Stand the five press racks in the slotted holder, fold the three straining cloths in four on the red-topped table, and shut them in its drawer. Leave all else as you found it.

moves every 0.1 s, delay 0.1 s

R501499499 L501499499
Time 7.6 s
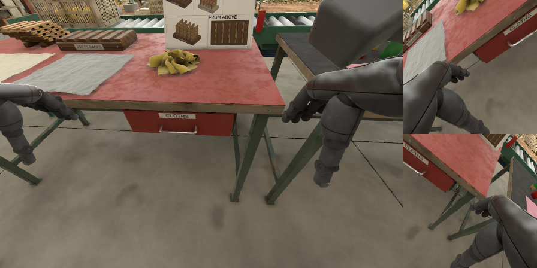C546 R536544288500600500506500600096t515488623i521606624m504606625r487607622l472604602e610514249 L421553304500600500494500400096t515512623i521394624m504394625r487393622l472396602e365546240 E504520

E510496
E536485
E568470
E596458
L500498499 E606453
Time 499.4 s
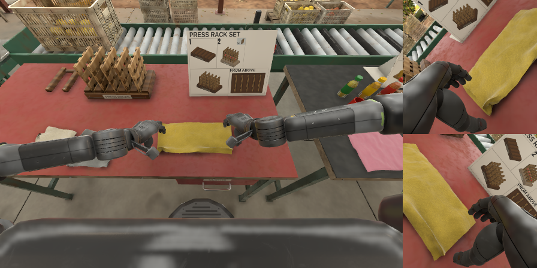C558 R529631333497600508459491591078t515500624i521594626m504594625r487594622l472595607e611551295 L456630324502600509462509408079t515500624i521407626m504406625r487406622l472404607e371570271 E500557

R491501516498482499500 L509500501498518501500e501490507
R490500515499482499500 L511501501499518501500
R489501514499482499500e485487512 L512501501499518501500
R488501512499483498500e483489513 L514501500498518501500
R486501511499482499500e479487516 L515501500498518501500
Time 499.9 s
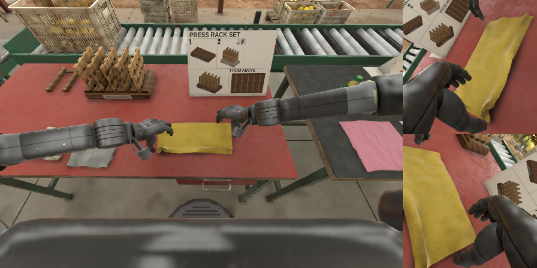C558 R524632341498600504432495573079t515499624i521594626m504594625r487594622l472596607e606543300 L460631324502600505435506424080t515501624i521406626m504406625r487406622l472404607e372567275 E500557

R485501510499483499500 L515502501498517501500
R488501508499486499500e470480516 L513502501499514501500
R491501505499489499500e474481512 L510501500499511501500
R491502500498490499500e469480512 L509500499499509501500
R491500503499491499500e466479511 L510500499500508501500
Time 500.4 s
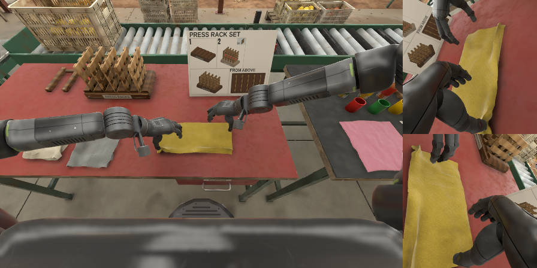C558 R518633345499600501415498553080t515499624i521594626m504594625r487594622l472596607e593534307 L467633324501600502417502444080t515501624i521406626m504406625r487406622l472404607e376565282 E500557

R489501507501491499500e493508505 L512501500499510500500
R488501508501489499500e517538500 L513501501499512500500
R487504504498486499500 L518503500499514501500
R477501505499483500500 L527502500500516501500
R465504504500482501500 L534505500500517500500
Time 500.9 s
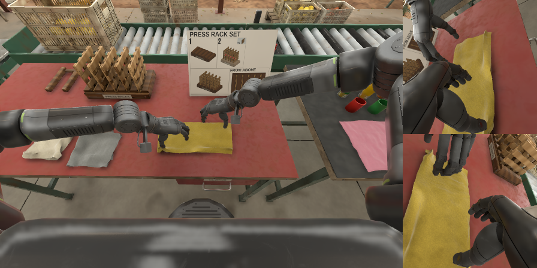C558 R511634348501600500407501536080t515499624i521594626m504594625r487594622l472596607e590541310 L473633325500600500408500461080t515501624i521406626m504406625r487406622l472404607e381563289 E500557

R456507503501482501500 L538507501500518500500
R458510503501482500500e464528511 L536509501500518500500e534505528
R468512502500483500500 L529512500500517500500e530506521
R480516501500486500500 L519516500500514499500e522509513
R491521499 L509521499
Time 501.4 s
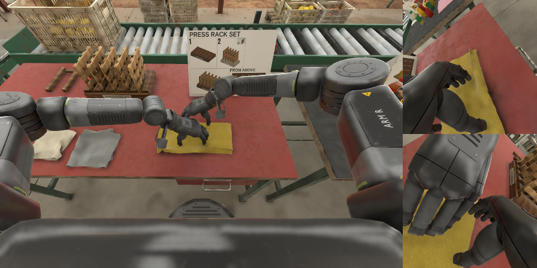C558 R493638350501600500400501505080t515499624i521594626m504594625r487594622l472596607e576558314 L490638325500600500400500491080t515501624i521406626m504406625r487406622l472404607e396566302 E500557

R498520498 L502520499501502500500
R501511499 L500512499
L500503499
L500499499500500500500
R500499499500499500500
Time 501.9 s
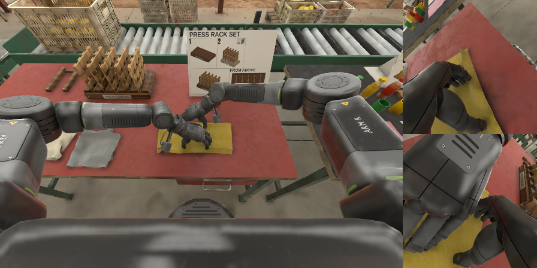C558 R490646350500600500400500499080t515499624i521594626m504594625r487594622l472596607e572565314 L492646325500600500400500498080t515501624i521406626m504406625r487406622l472404607e400570303 E500557

hold
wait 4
L501498499
hold
hold
hold
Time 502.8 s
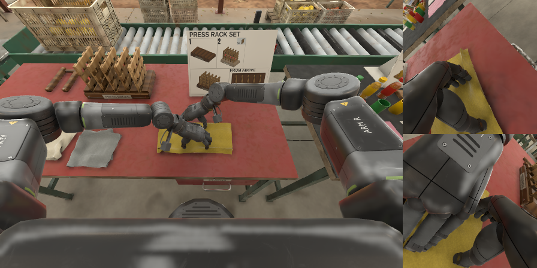C558 R490646350500600500400500498080t515499624i521594626m504594625r487594622l472596607e572565314 L492646325500600500400500498080t515501624i521406626m504406625r487406622l472404607e400570303 E500557

L501500498
R501501499 L501501498
R501502499 L500503499
R500503499 L500503500
R500503499 L500503499
R500503499 L501503499
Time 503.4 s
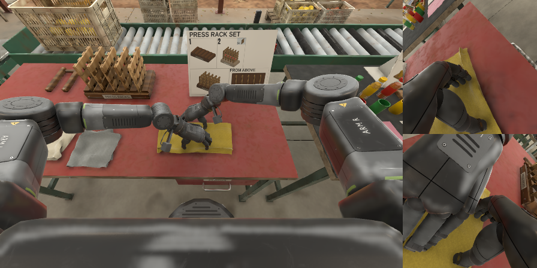C558 R490647350500600500400500498080t515499624i521594626m504594625r487594622l472596607e572566314 L492647325500600500400500498080t515501624i521406626m504406625r487406622l472404607e400571303 E500557

R501503499 L501504499
R500503499 L501503499
R500503499 L500503499
R500503499 L500503499
R501504499 L500504499
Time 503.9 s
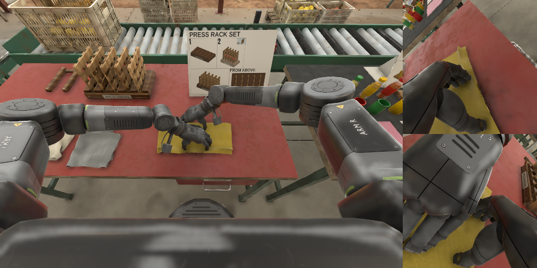C558 R490649351500600500400500498079t515499624i521594626m504594625r487594622l472596607e571568314 L492649325500600500400500498080t515501624i521406626m504406625r487406622l472404607e400572303 E500557

L500504499i501500500
Rm499501501
hold
R501504499m499502501 Lm500499501
hold
Rt500505500i500496500m500495501r500496500l500499501 L499503498t500494501i500504500m500505501r500504500l500504502
R502503499t500506500r500495500l500498501 Lt500493500
Rt500506500i500496500m500494501r500495500l500497501 Lt500494500i500505500m500505500r500505500
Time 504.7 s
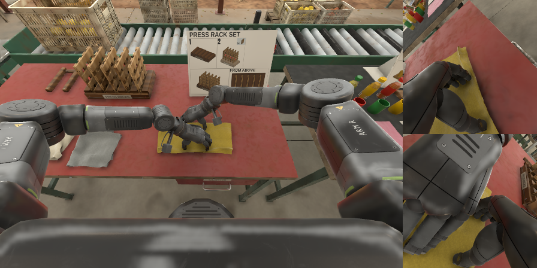C558 R490649351499600500400499498079t515499624i521593626m504593625r487594622l472596607e571568314 L493649326501600500400501498079t515501624i521407625m504407625r487406622l472405607e400573303 E500557

Rt500506500i500495500r500495500l500495502 L499503499t500495500i500505500m500505500r500505500l500503501
R502504499t500506500m500495500r500495500 Lt500494500i500505500m500505500r500505500l500507501
Rt500506500i500495500m500495500r500495500l500493501 Li500505500m500505500r500505500
R502504499500500499500t500506500i500495500m500495500r500495500 Lt500494500i500505500m500505500r500505500l500506500
Ri500495500m500495501r500495500l500496500 Lt500494500i500505500m500505500r500505500l500505500
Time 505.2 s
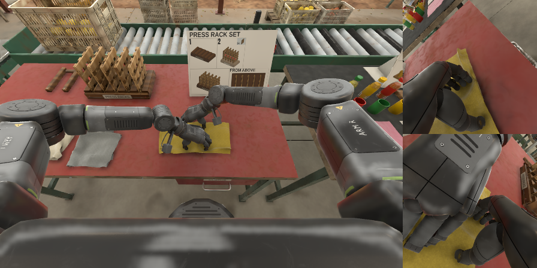C558 R490649351499600500400499498066t515506624i521587625m504588625r487585622l472588609e571568314 L493649326501600500400501498067t515495624i521413625m504413625r488414622l473414609e401573303 E500557

Rt500506501i500495500m500495501r500495500l500496500 Lt500494500i500505500m500505500r500505500l500505500
R503503498t500506500i500495500m500495500r500495500l500495500 Lt500494500i500505500m500505500r500505500l500505500
Ri500495500m500495500r500495500 Lt501494500i500505500r500505500l500505500
R502504498i500495500m500495500r500495500l500496500 Lt501494500i500505500m500504500r500505500l500505500
Rt500505500i500495500m500496500r500495500l500496500 Li500505500m500504500r500505500l500505500
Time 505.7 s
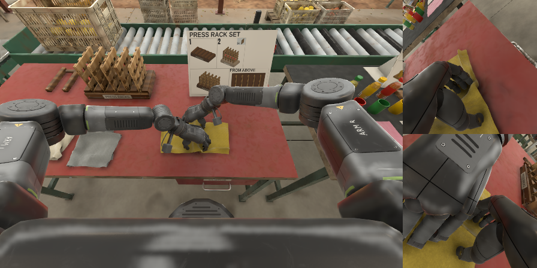C558 R490649351500600501400500498054t515512624i521580625m504582625r487578622l473580609e572568314 L493649326501600500400501498056t514489624i521418625m504419625r488422622l472422609e401573303 E500557

Ri500495500m500496500r500495500l500496500 Lt500495500i500505500m500504500r500505500l500505500
Rt500505500i500495500m500496500r500495500l500496500 Lt500495500i500505500m500504500r500505500l500505500
Rt501505500i500495500m500496500r500495500l500496500 Li500505500m500504500r500505500l500505500
Ri500495500m500496500r500495500l500495500 Lt500495500r500505500l500505500
Rt501505500i500495500m500496501r500495500l500495500 Li500505500m499504500r500505500l500505500
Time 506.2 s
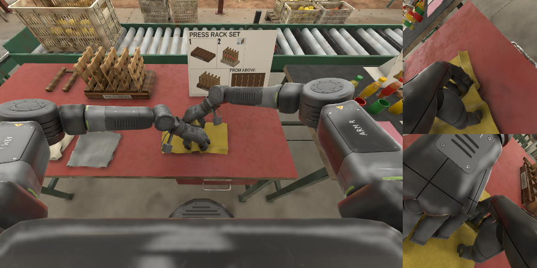C558 R490649351500600500400500498044t514516624i521574625m504576625r488570622l472574609e571568314 L493649326501600500400501498045t514484624i521423625m505425625r488430622l472430609e401573304 E500557

Rt500505500i500495500m500496501r500495500l500495500 Lt501495500r500505500l500505500
Rt500505500i500495500m500496500r500495500l500495500 Li500504500m500504500r500505500l500505500
Rt500505500i500494500m500495500r500495500l500495500 Lt501495500i500504500m500504500r500505500l500505500
Rt500505500i500494500m500495500r500495500l500495500 Lt500495500i500504500r500505500l500505500
Rt500505500i500494500m500496500r500495500l500494500 Li500504500m500504500r500506500l500505500
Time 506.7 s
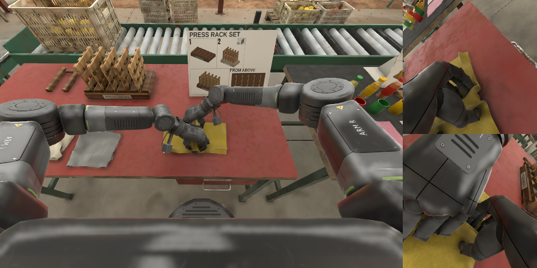C558 R490649351499600500400500498032t515521624i521568626m504570625r488562622l472567609e571568314 L493649326501600500400501498036t515480624i521428625m504430625r488437622l472437609e401573304 E500557

Rt500505500i500494500m500495500r500495500l500494500 Lt500495500i500504500r500506500l500505500
R502503499t500505500i500494500m500496500r500495500l500494500 Lt500495500i500504500m500504500r500506500l501505500
Rt500506500i500494500m500496500r500495500l500494500 L499502499t501495500i500504500m500504500r500506500l501506500
R502504499t500506500i500494500m500496500r500495500l500494500 L499503499t501495500i500504500r500506500l500505500
R502504498t500506500i500494500m500496501r500495500l501494500 Lt501495500i500504500m500504500r500506500l500505500
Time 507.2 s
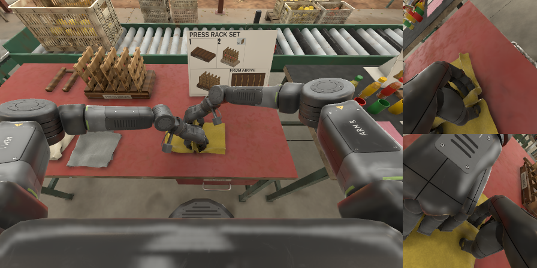C558 R490649351500600500400500498019t515527625i521559626m504563625r487555622l472558609e571568314 L493649326500600500400500498025t514474624i521433625m504435625r488446622l472445609e401572304 E500557

Rt500506500i500493500m500496501r500494500l501494500 Lt500495500i500504500m500504500r500505500l500504500
R502504498t501506500i500493499m500495500l500495500 Lt500494500i500504500
Rt501507499i500492498m500494499 Lt500494500i500504500m500504500
Rt501508500m500494500 Lt501494500i500504500m500504500r500501499
Rt500503499m500495500 Lt501494500i500504500m500504500
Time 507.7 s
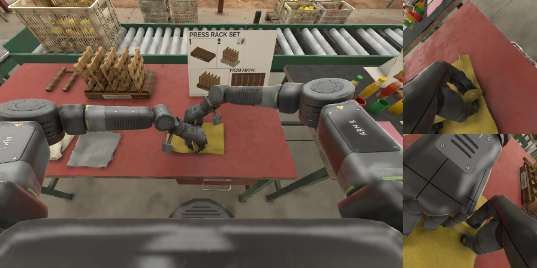C558 R490649351500600500400500498006t515533625i521552626m504556625r487548622l472549610e571568314 L493649326500600500400500498014t514468624i521439625m504440625r487452622l472451609e401573304 E500557

Ri500498499m500495500 Lt501493500i500505500m500504500
R501504498m500494500 Lt501493500i500505500m500504501
Rt501508498i499496498m500498499 L499503499t501498499i500506499m500504500
Rt503526491i498487495m500496497 Li500507499m500505500
Rt505541480i498479490m501493494 Li500507500m500506500
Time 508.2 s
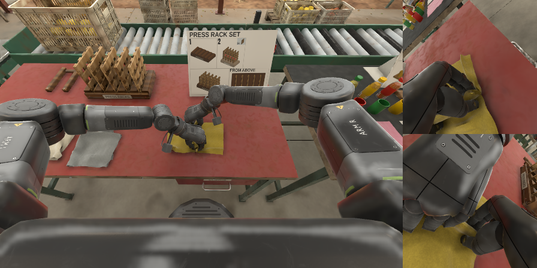C558 R490649351500600501400500498002t514532625i521551625m504549625r487547622l472549610e571568314 L493649326500600500400500498006t514465626i521443626m504446626r487452622l472451609e401572304 E500557

Rt507546473i498474486m501490493 Lm500506500
L499503498i500507498m500505499
Lt501490498i500505498m500502499
Lt503473490i499513494m501506496
Lt506458479i498520490m501510494
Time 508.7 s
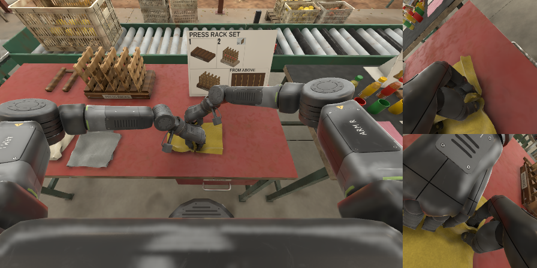C558 R490649351500600500400500498000t516538624i521551626m508551625r487547622l472549610e571568314 L493649326500600500400500498003t515468625i521449625m504451626r487453622l472451609e401572304 E500557

Ri497474486 Lt507453473i497524487m502513492
L499503498
Li497525487
Lm504514493
hold
L499504498t507454473i497526486
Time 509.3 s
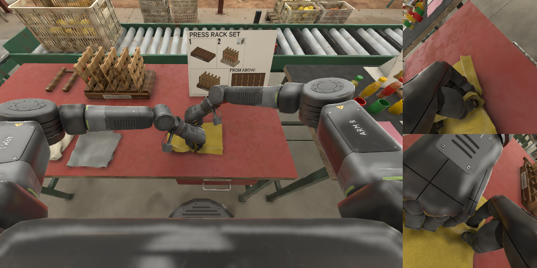C558 R490649351500600500400500498000t516538624i521551626m508552625r487547622l472549610e571568314 L493649326500600500400500498000t515464625i521450626m502451626r487452622l472451609e401572304 E500557

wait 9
R502500498 L498500498
R502494498 L498495498
R501487498 L498487498
R500480498 L498480498m503515492
R500477498 L498477499
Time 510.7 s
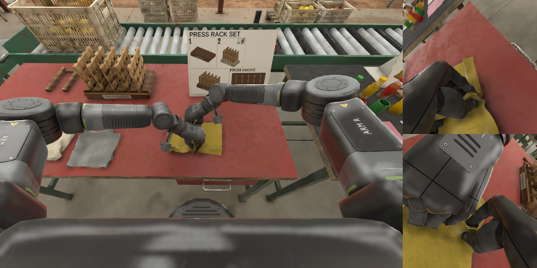C558 R490646350500600500400500498000t516538624i521551626m508552625r487547622l472549610e573566314 L492645325500600500400500498000t515464625i521449626m502451626r487452622l472451609e400571303 E500557

R501476498 L498477499
R501477499e503484502 L498477499
R501478499 L498478499
R500482499 L499482499
R500486499 L499487499
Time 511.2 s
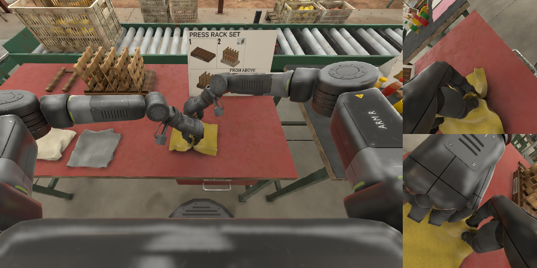C558 R490635350500600500400500498000t516538624i521551626m508552625r487547622l472549610e575559315 L491635325500600500400500498000t515464625i521449626m505450626r487452622l472451609e397566303 E500557

L500493499
hold
hold
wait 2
R500493499 L500493499
R500486498 L500487498
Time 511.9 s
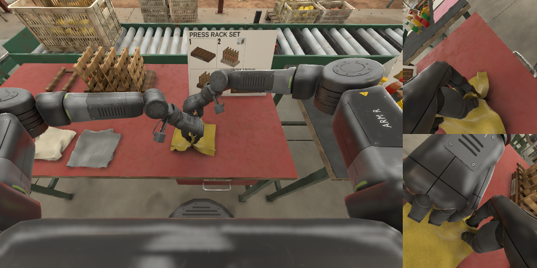C558 R490632350500600500400500498000t516538624i521551626m508552625r487547622l472549610e576557315 L491632325500600500400500498000t515464625i521449626m505450626r487452622l472451609e396564302 E500557

R500478498 L500479498e497486501
R499475497 L499475497
R499472497 L498472497500499501500
R498472496499500500500e501481500 L498472496
R497471495 L498472496
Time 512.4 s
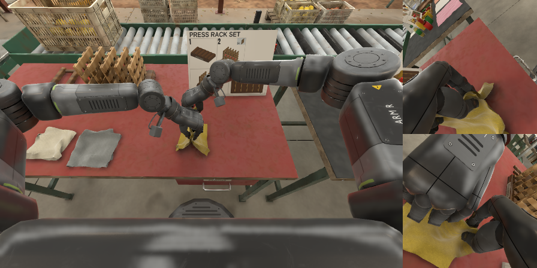C558 R490622349500600500400500498000t516538624i521551626m508552625r487547622l472549610e577551315 L490622325500600500400500498000t515464625i521449626m505450626r487452622l472451609e394558302 E500557

R496473494 L497472495
R495473493 L495473494
R494474493 L494474492
R494478493 L495479492
R496485494 L496485494
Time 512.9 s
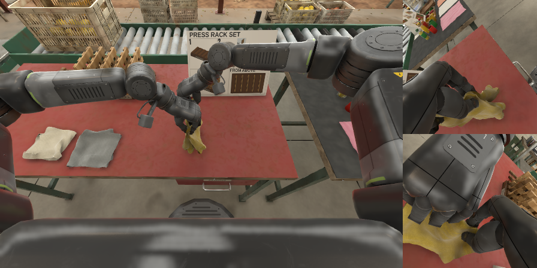C558 R487609347500600499400500498000t516538624i521551626m508552625r487547622l472549610e578542314 L488609322499600500400499497000t515464625i521449626m505450626r487452622l472451609e391552300 E500557

R498491496 L498491497
hold
L501499499
hold
hold
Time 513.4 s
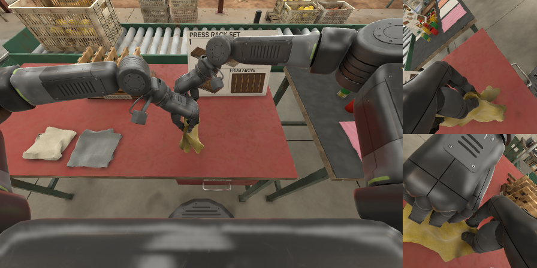C558 R486605345500600499400500498000t516538624i521551626m508552625r487547622l472549610e577540314 L487605321499600500400499497000t515464625i521449626m505450626r487452622l472451609e389550299 E500557

hold
hold
hold
hold
hold
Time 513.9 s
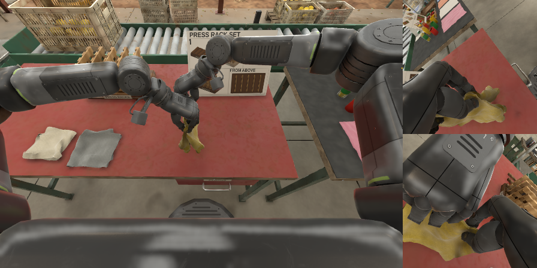C558 R486605345500600499400500498000t516538624i521551626m508552625r487547622l472549610e577540314 L487605321499600500400499497000t515464625i521449626m505450626r487452622l472451609e389550299 E500557

hold
hold
hold
hold
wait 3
R506499499 L506500499
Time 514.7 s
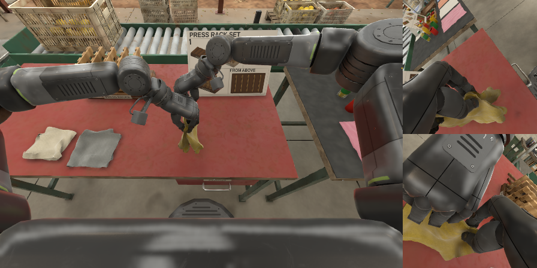C558 R486605345500600499400500498000t516538624i521551626m508552625r487547622l472549610e577540314 L487605321499600500400499497000t515464625i521449626m505450626r487452622l472451609e389550299 E500557

R512500498e510496497 L512500498
R520501497e515498495 L519501497e513498511
R525502497501500500500 L524502497e518496514
R527502496 L527502496
R528503496 L528502496501501500500
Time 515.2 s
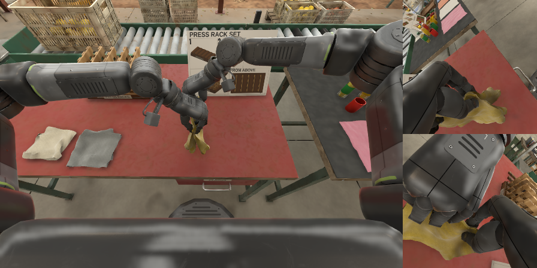C558 R494605345500600500400500498000t516538624i521551626m508552625r487547622l472549610e583539312 L495606320499600500400499497000t515464625i521449626m505450626r487452622l472451609e395549303 E500557

R527502497 L527502496
R527503497 L527502497500500499500
R526502496e519501490 L526503496
R526503496500500500500e519499489 L526502496
R526502496e518502489 L526502496
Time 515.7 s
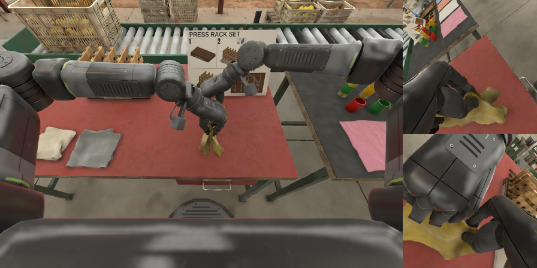C558 R508607343500600500400500498000t516538624i521551626m508552625r487547622l472549610e594541307 L508607319500600500400500498000t515464625i521449626m505450626r487452622l472451609e406550311 E500557

R525502497 L525502496
R521502497 L521502497
R515502498 L515501498
R508500498 L507500499
hold
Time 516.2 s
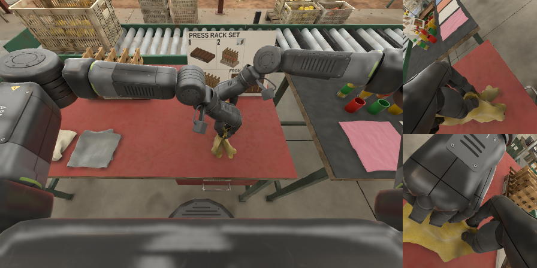C558 R518609342500600500400500498000t516538624i521551626m508552625r487547622l472549610e602543302 L519609318500600500400500498000t515464625i521449626m505450626r487452622l472451609e417552315 E500557

hold
hold
hold
hold
hold
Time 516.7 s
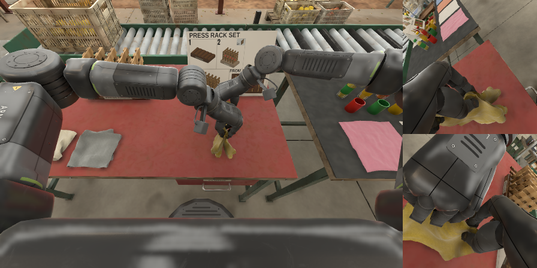C558 R519609342500600500400500498000t516538624i521551626m508552625r487547622l472549610e603543301 L519609318500600500400500498000t515464625i521449626m505450626r487452622l472451609e418552315 E500557

hold
R498498499 L498499499
hold
hold
hold
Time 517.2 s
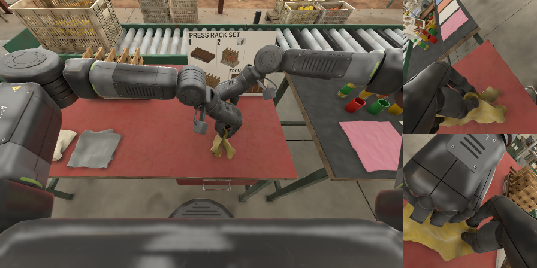C558 R518609342500600500400500498000t516538624i521551626m508552625r487547622l472549610e603543301 L519609318500600500400500498000t515464625i521449626m505450626r487452622l472451609e417552315 E500557

hold
hold
R499499499
hold
R496501499 L497500498
R492503499 L492503498
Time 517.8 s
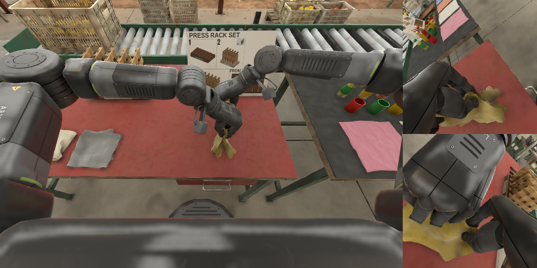C558 R518609342500600500400500498000t516538624i521551626m508552625r487547622l472549610e603543301 L519609318500600500400500498000t515464625i521449626m505450626r487452622l472451609e417552315 E500557

R486506499 L485507499
R479509499 L479509499501501500500
R474510499501500499500e480499513 L474510499501501499500
R472509498501500498500 L472509498500500498500
R472507499501500497500 L472508498500500497500
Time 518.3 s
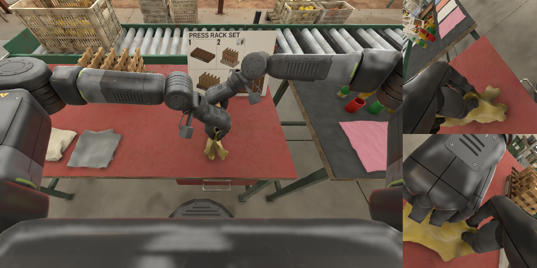C558 R509614342501600501400501498000t516538624i521551626m508552625r487547622l472549610e597544305 L510614318501600501400501499000t515464625i521449626m505450626r487452622l472451609e410554312 E500557

R472507498500500496500 L472507498500500496500
R473507498500500496500 L473508499500500496500e472506483
R473508499501500496500e470496513 L474508499500500495500e471505481
R474510499501500495500e467496512 L474510499500500495500
R474511499501500495500e466499511 L474512498500500495500
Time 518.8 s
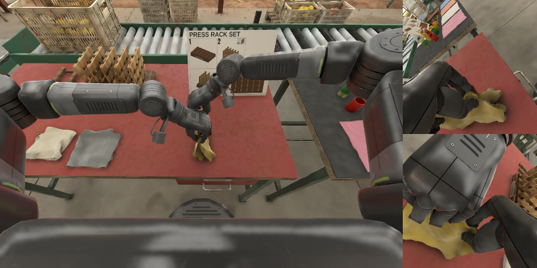C558 R496618342508600501400508498000t516538624i521551626m508552625r487547622l472549610e583542312 L496617318509600501400509499000t515464625i521449626m505450626r487453622l472451609e395557303 E500557

R476513498500500495500e468502509 L475514498500500495500
R476514498500500495500t506542475e466502508 L476514499500500495500
R477514499501500495500 L477514499500500495500
R478515499501500494500 L478515499500500494500
R478516498500500494500 L479517499500500494500
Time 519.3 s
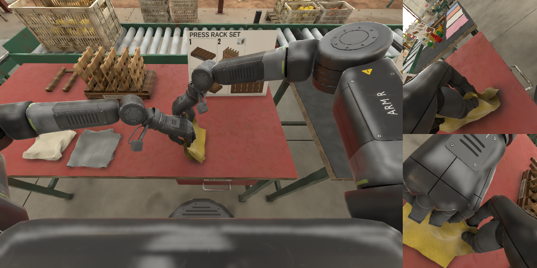C558 R483625342518598501402518498000t516539624i522551626m508552625r487547622l472549610e566543317 L484625317518598501402518499000t515464625i521449626m505450626r487453622l472451609e383562292 E500557

R479517498500500494500 L479518499500500494500
R479517499501500493500 L479518499501500493500
R479517499501500493500 L479518498501500493500
R479518498501500494500e466519498 L479518498500500493500
R480518499501500494500e468523496 L479518499500500493500
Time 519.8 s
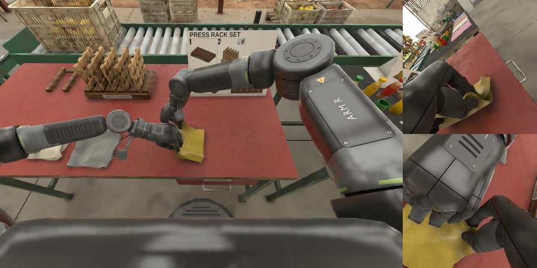C558 R473634342530596501404530498000t516539624i522551626m508552625r487547622l472549610e549548318 L473635317530595501405530499000t515464625i521449626m505450626r487453622l472451609e376570280 E500557

R480518499500500493500e467526493 L480517499501500493500
R479517499500500493500e464527490 L480517499501500493500
R481515499501500494500e467525489 L481516499500500494500
R485511499501500495500e473519489 L485512499500500496500
R492507499 L492507499500500497500
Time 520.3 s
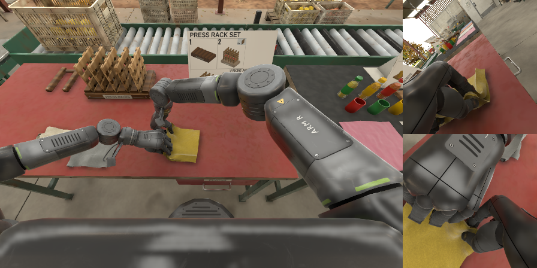C558 R463644342541591501409541499000t516539624i522551626m508552625r487547622l472549610e533560314 L463644317541591501409541498000t515463625i521449626m505450626r487453622l472451609e374577270 E500557

R498502499 L498502499
hold
R501499499
hold
hold
